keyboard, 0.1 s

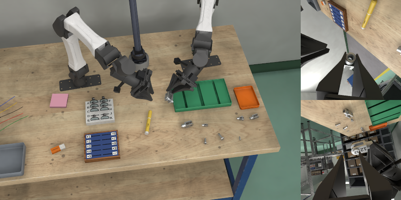R -26 1202 945, 82 56 -12, 16 -2 99, 32. L 56 1226 991, -63 55 -55, 72 68 -14, 19. Camera 1394, -2 79 61, 100 2 0

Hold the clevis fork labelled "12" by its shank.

R> d1 r1 L> x10
